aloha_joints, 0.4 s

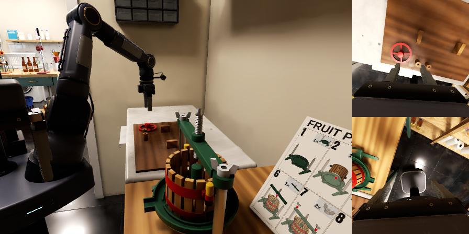R joints -35 35 5 74 -18 85 44, 445 26 279, 0 0 -100, 0 -100 0, 110. L joints -9 -22 -108 92 -17 62 -26, -99 600 150, 1 0 -100, 95 -31 1, 55. Torso joints 533. Base. Camera 731 68 436, -71 62 -33, 65 76 1
[-0.155, -0.383, -1.884, 1.606, -0.305, 1.079, -0.459, 0.50, -0.613, 0.618, 0.095, 1.286, -0.322, 1.479, 0.765, 1.00, 0.533, 0.000, 0.000, 0.000]

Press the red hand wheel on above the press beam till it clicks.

[-0.329, -0.563, -2.046, 1.560, -0.474, 0.983, -0.371, 0.50, -0.612, 0.617, 0.095, 1.287, -0.322, 1.478, 0.764, 1.00, 0.533, 0.000, 0.000, 0.000]
